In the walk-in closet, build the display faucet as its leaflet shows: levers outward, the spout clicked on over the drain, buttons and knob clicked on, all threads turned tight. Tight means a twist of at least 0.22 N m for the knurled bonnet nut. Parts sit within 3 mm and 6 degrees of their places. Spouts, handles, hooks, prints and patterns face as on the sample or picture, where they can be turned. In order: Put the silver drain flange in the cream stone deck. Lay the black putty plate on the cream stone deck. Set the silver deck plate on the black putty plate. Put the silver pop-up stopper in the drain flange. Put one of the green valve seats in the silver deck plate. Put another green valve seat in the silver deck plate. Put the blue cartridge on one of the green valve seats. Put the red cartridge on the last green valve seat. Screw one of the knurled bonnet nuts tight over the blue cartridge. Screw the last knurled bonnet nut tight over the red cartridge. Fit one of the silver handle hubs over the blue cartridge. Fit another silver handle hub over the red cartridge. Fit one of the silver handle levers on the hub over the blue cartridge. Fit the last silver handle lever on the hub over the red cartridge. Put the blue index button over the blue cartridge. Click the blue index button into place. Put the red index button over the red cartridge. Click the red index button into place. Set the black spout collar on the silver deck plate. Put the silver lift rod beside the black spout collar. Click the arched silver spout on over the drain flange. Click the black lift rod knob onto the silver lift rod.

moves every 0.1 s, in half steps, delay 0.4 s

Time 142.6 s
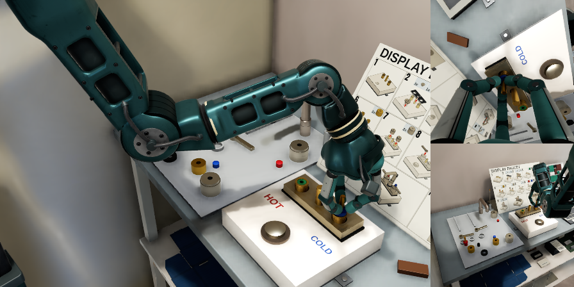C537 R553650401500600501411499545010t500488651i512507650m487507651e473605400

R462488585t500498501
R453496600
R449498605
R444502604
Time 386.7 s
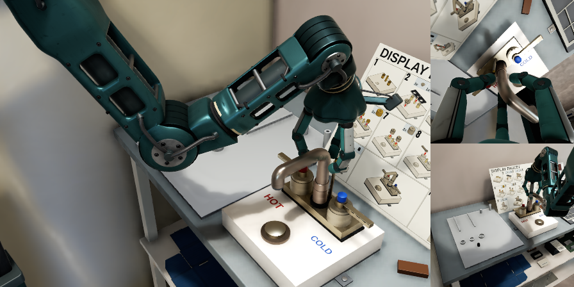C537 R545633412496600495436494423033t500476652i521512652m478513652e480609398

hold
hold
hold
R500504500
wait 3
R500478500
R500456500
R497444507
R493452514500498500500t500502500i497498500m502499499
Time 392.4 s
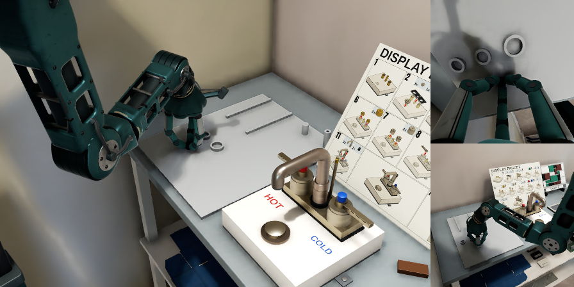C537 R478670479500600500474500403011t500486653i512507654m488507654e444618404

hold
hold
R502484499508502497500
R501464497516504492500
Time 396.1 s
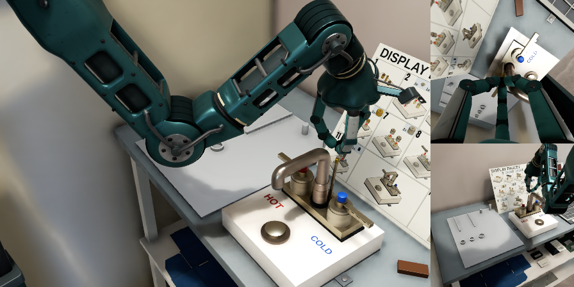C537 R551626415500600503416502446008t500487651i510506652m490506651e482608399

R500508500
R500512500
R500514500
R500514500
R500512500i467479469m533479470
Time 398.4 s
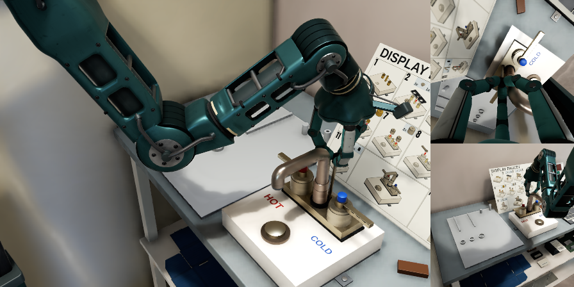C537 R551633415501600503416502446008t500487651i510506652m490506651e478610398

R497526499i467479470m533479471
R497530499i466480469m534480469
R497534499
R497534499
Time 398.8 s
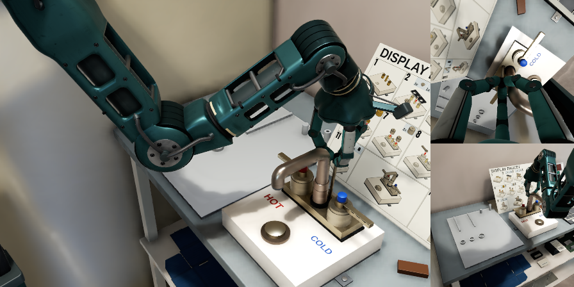C537 R551634415501600503416503446008t500487651i510506651m490506651e478610398

hold
hold
R496516501
R491502501
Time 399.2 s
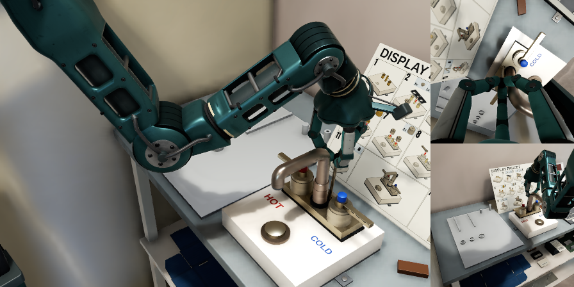C537 R551634415503600503416504446007t500487651i510506651m490506651e478610398

R494500502
R498500501t500522487i473484479m527484479
Rt500508496i490494494m510494494
Rt500499500i501500500m500500499
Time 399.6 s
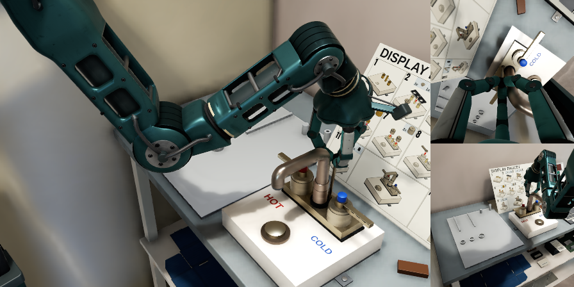C537 R550634415501600503416503446007t500487651i510506651m490506651e478610398

Rt500499500m499500500
Rt500498500i501500500m499500500
Ri501500499m499500499
Rt500499499
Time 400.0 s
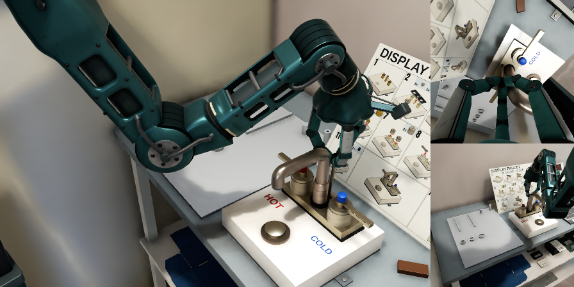C537 R550633415500600503416502446009t500486651i511506652m489506652e478610398

hold
hold
hold
hold
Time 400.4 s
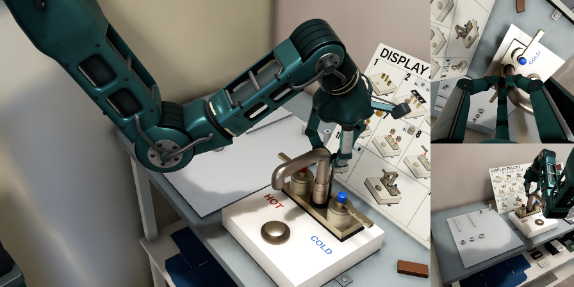C537 R550633415500600503416502446014t500483652i512507652m487507651e478610398

hold
R500480500
R500456500
R499440503t500500501i502501501m499501501
R495442508500498500500t500496501i506503501m495503501
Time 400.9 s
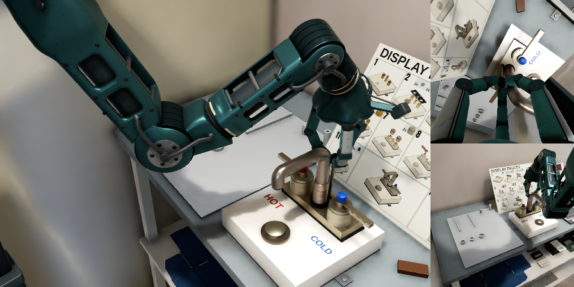C537 R550633415500600503416502446014t500483651i513507651m487508651e478610398

R485458529500492500500t500490501i511506501m490506501
R472478552498484501500t500485501i514508501m486508501
R455490574498476501500t500482501i516509501m484509501
R444494589498472501500t500482500i517510500m483510500
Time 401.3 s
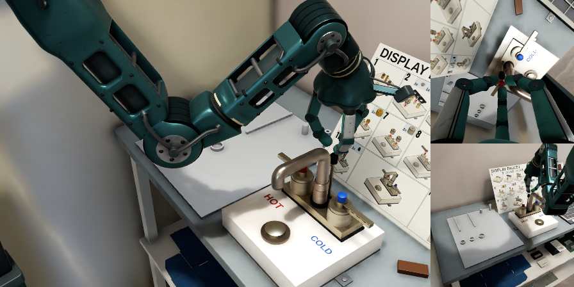C537 R550624415501600503416502446016t500483651i513508652m487508651e481608399

R437498594500468500500t500482500i517510500m483510500
R434502593500466500500t500485500i514508500m485509500
R431506588498466501500
R431508585498466501500m495503500
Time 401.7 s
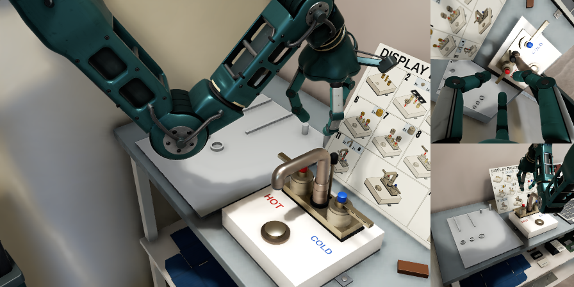C537 R543619427500600502423502436051t500465653i529517653m471517653e482607403

R432516583498468501500
R435526576500472500500
R451534553500478500500
R472536530501486502500
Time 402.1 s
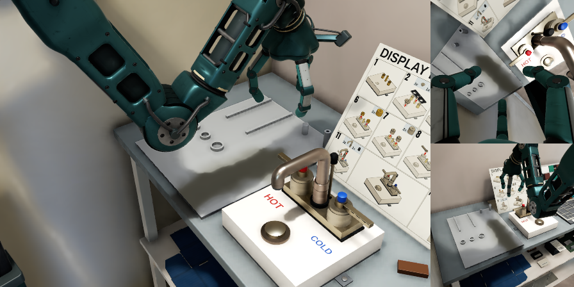C537 R529619445500600501441501420087t500448653i545526653m455526653e477609410

R489524512501492502500
hold
hold
hold
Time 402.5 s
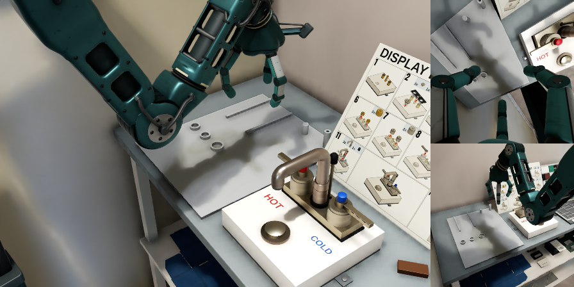C537 R518624459500600499457500410089t500447653i545526653m454527653e470611415

hold
hold
hold
hold
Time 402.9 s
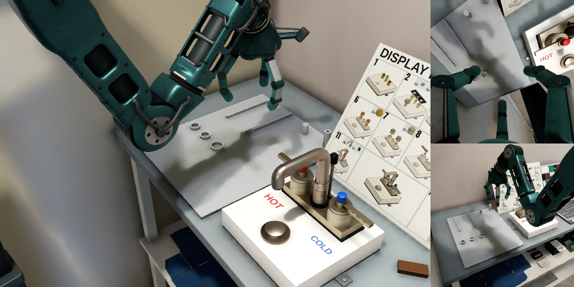C537 R517626459500600500459500409089t500447653i545526653m454527653e468612415

hold
hold
hold
hold
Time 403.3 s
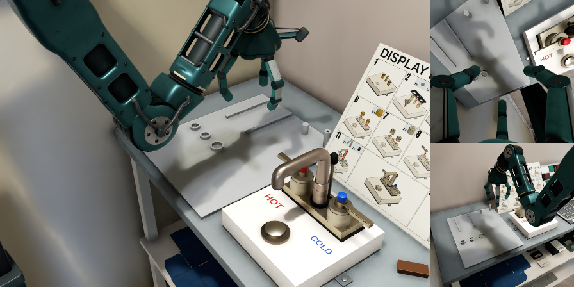C537 R517626459500600500458500409089t500447653i545526653m454527653e468612414

hold
hold
hold
hold
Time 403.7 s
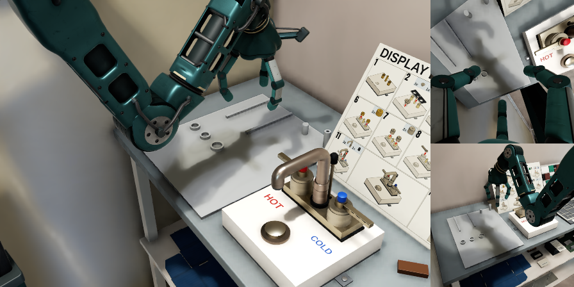C537 R517626459500600500458500409089t500447653i545526653m454527653e468612414

done
